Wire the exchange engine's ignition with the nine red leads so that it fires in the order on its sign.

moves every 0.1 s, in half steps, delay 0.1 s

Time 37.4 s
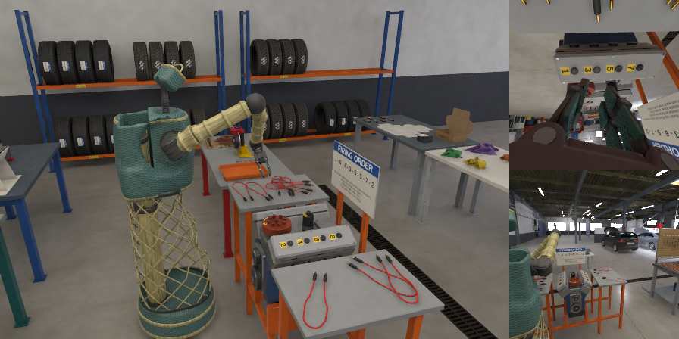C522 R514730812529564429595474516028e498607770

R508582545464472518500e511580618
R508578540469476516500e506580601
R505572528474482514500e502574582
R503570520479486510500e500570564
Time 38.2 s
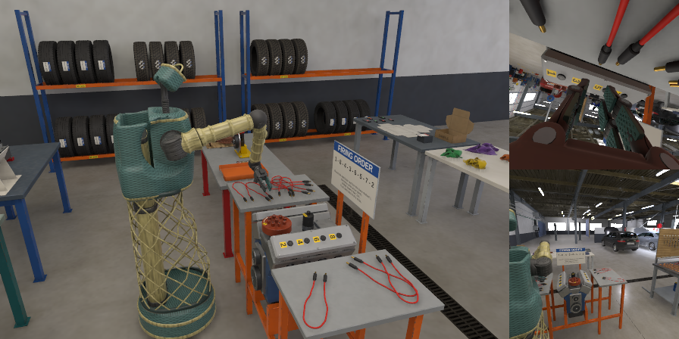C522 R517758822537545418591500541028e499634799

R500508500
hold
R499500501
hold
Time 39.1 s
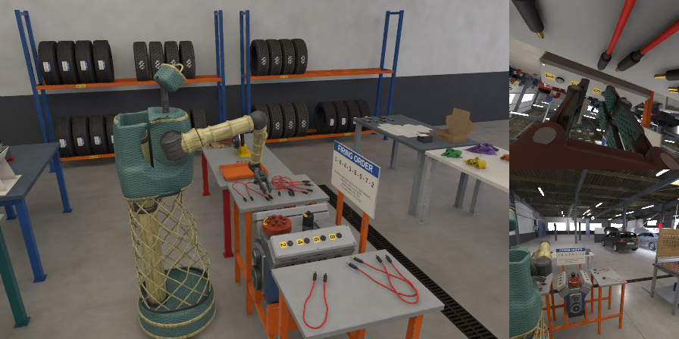C522 R517760821537548420591500542028e500636799

R516520459538498519500e530480379
R516524456542498520500e528482362
R515526461539498518500
R510526473527498513500
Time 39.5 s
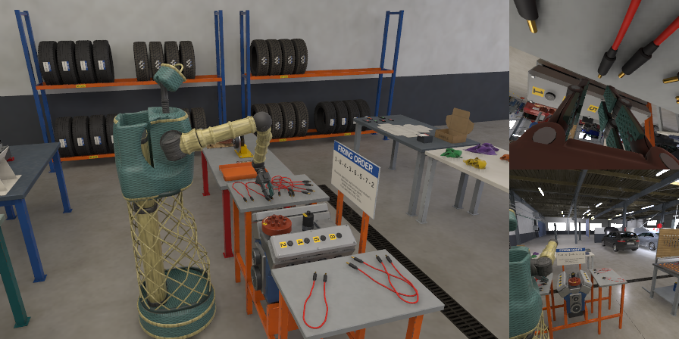C522 R520765812530572437590500543028e506632776

R506526489514500509500
R500526497506500503500
R496522499
R489516494e503514500
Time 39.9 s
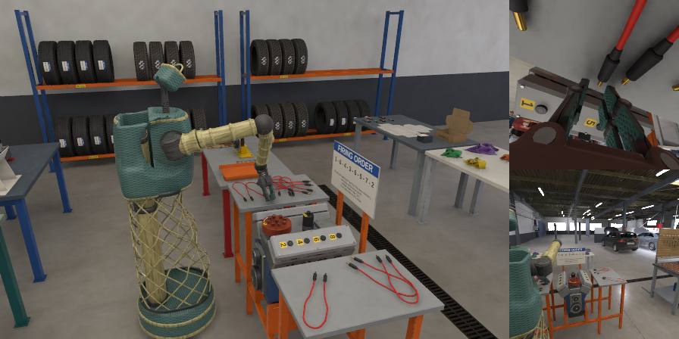C522 R521771810527579445590500544028e507633765

R483508491e503508492
R476502490
R472500488
R472496488
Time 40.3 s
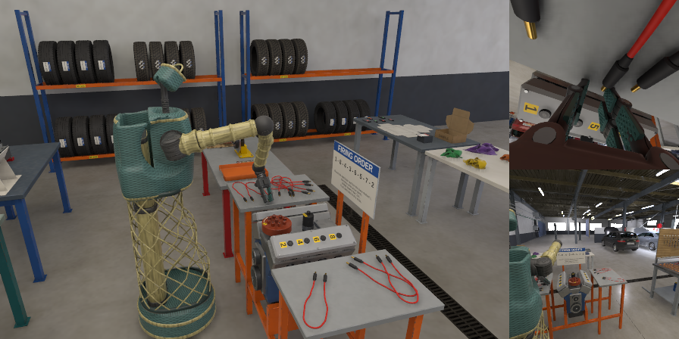C522 R517772808527579445590500544028e508634764

R475488488
R486474497496502499500e496486501
R494466508489506497500e494486523
R504464527476512493500e492498566
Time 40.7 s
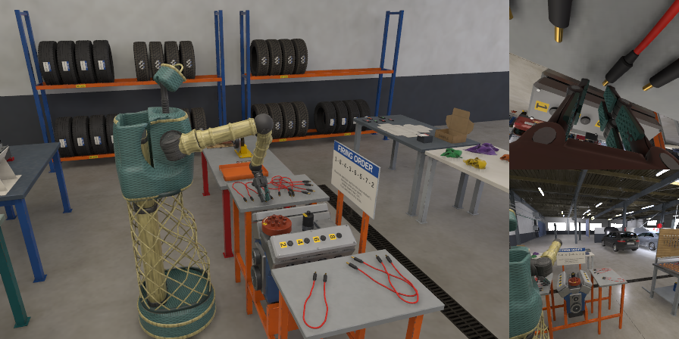C522 R513767807527577442591500542028e507631766

R506468541465518487500
R506474550458522485500
R506476550459520484500e478534618
R504480538469516488500
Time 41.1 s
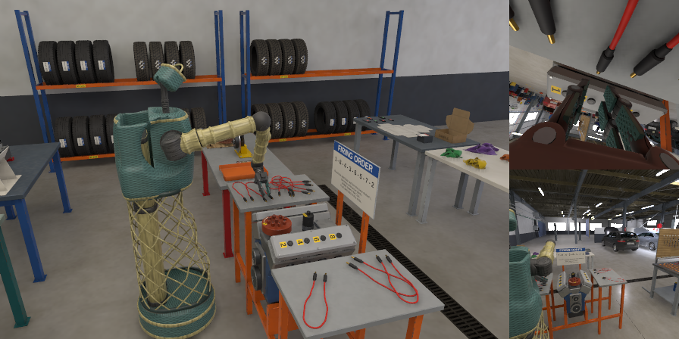C522 R514762815524558422595501530028e504633783

R504486524479510493500
R503492511487504496500e488506539
Re490496527
hold
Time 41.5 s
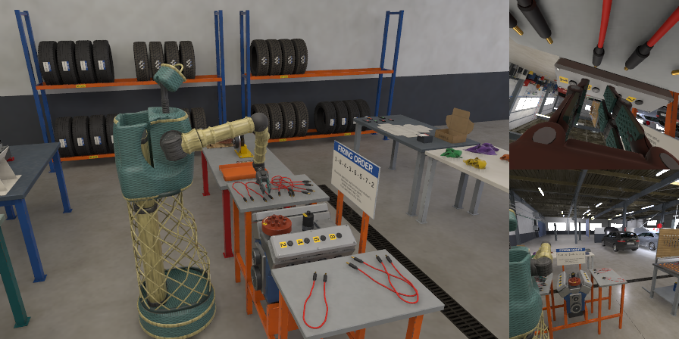C522 R515759819521545413597500524028e501638797

hold
hold
hold
hold
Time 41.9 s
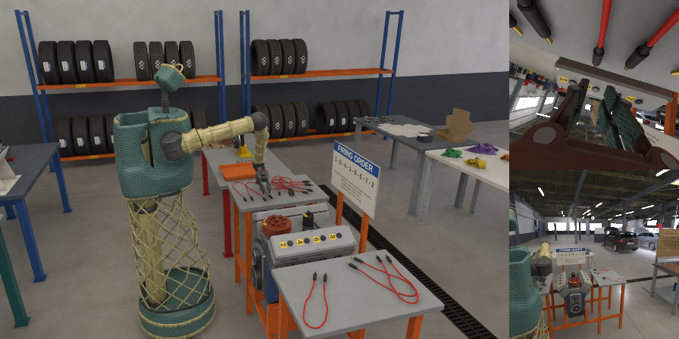C522 R515759819521545414597500524028e500637799

R496508501
R493520498500496500500
R489536497500492500500
R484546498500490500500
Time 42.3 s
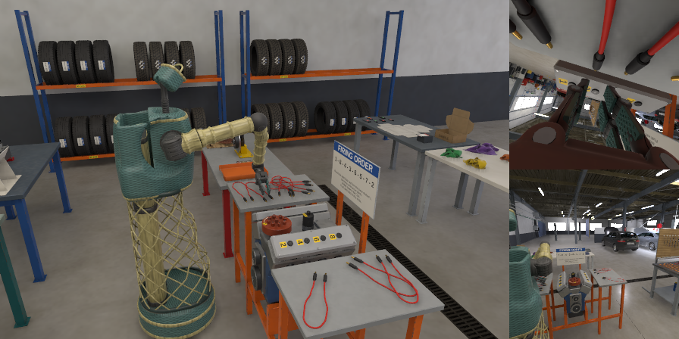C522 R514762819523545414597500526028e500638800

R486542500
R492534500501496499500e501524507
R496522499e503518500
R499512499
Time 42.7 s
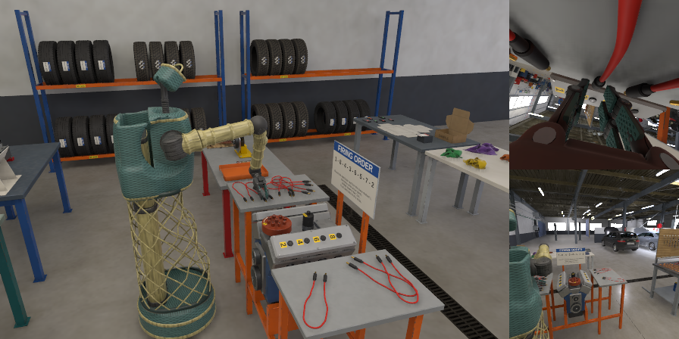C522 R512771819527545415595500530028e500644803

R500506500
hold
hold
R499502501500500500472
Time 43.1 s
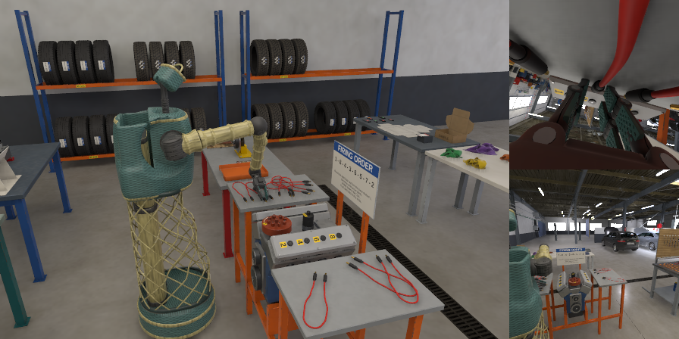C522 R512772819527545415595500530028e500645803

hold
hold
hold
hold
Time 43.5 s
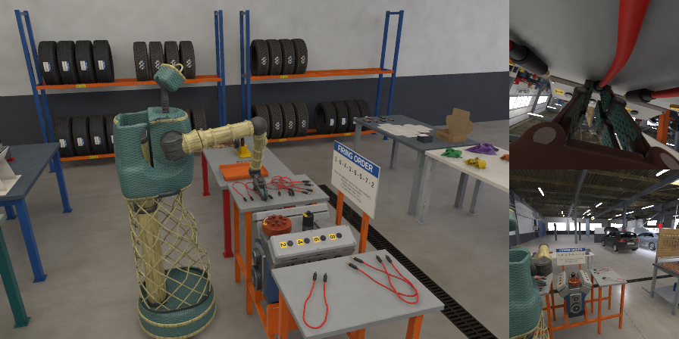C522 R512772819527545415595500530015e500645803

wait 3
R500494500
R500482500501500501500
R493464504503500503500
R480450508504500504500e499456484
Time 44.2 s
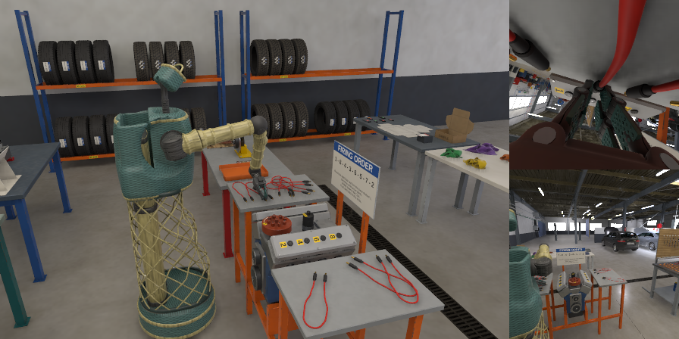C522 R512769819527546415595500531015e500644803

R463438516506500506500e497448480
R447432523508500509500e495442480
R427434531511500511500e492442483
R415436538515500513500e490446484
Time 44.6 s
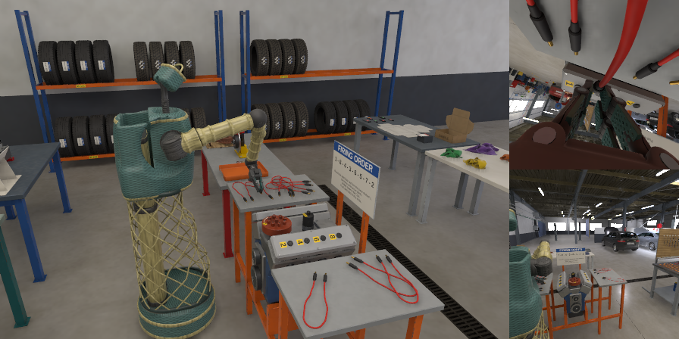C522 R503756823525552419595503532015e499633799

R409436541517500514500e490450484
R407438540515500516500e489456489
R405436542515500516500e489458489
R403436544517500514500e489462489
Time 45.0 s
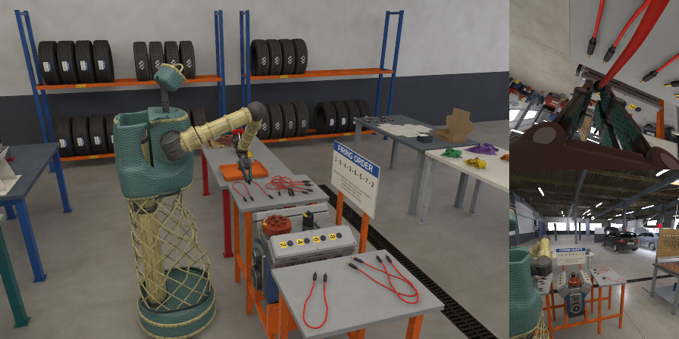C522 R480741833520565427594509534015e496619796

R403436544517500514500e490466490
R410438540515500516500e492470489
R429446527515500516500e498472475
R453454509517500514500e503478458
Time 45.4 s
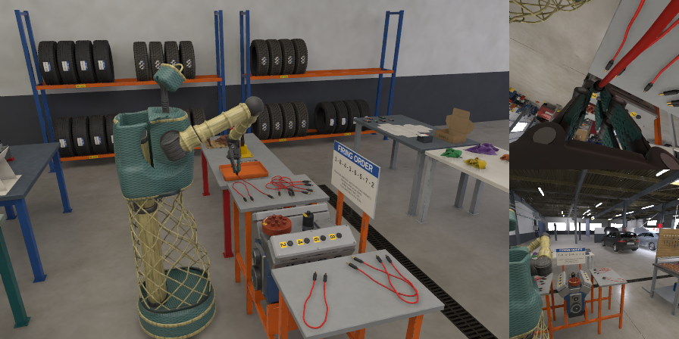C522 R463729841515574435592514536015e494613794

R488466484517500514500e515484427
R523478461517498514500e523490397
R556486437518496513500e526496366
R578492422520496512500e522502342
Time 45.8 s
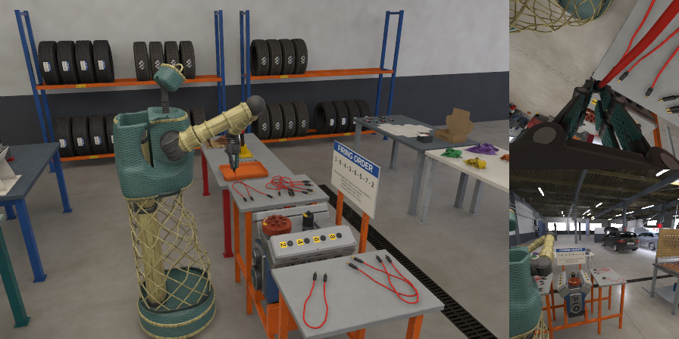C522 R465722834507584446590518540015e498609772

R583496416520498512500e515508335
R583496416518496510500e504512337
R585496418517496509500e495516343
R582496421515496510500e487522348
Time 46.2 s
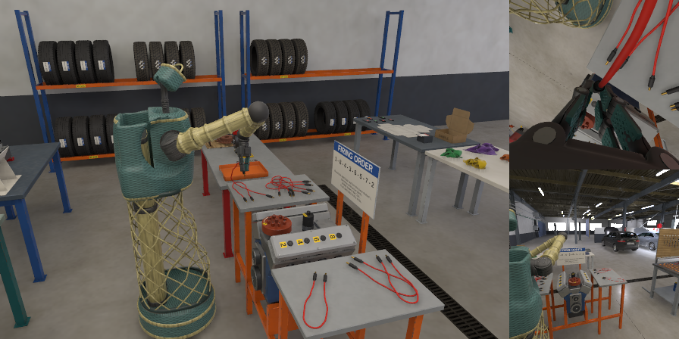C522 R481722818501591458587520545015e500610745

R583496419517496512500e478526354
R583496419518496510500e471530358
R586496416518496510500e465534367
R583496416518496510500e461536379
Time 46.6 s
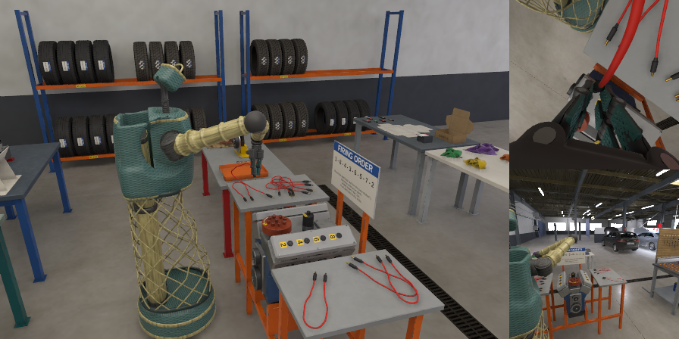C522 R501721798493596472584521550015e494618706

R585496418517496509500e459538389
R583494419517496509500e459538400
R582496421517496509500e460538413
R582496421518496507500e460536422
